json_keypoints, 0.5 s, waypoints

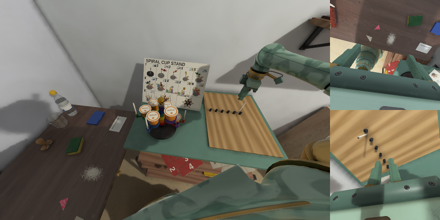R 395 -568 186, 0 1 -100, -71 71 1, 18. L 361 387 347, 0 0 -100, 89 -45 0, 110. Base. Camera 124 -28 577, 62 -24 -75, -36 -93 0
{"right": {"points": [395.3, -568.7, 305.9, 408.5, -581.3, 185.8, 381.5, -554.4, 186.1]}, "left": {"points": [360.5, 386.9, 466.7, 418.7, 357.0, 347.0, 302.9, 416.1, 346.5]}, "base": [0.0, 0.0, 0.000]}

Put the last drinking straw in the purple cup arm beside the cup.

{"right": {"points": [395.3, -653.9, 261.8, 409.8, -668.0, 141.7, 380.7, -639.0, 141.8]}, "left": {"points": [360.5, 386.9, 466.6, 418.8, 357.2, 346.8, 303.0, 416.3, 346.3]}, "base": [0.0, -0.1, 0.000]}
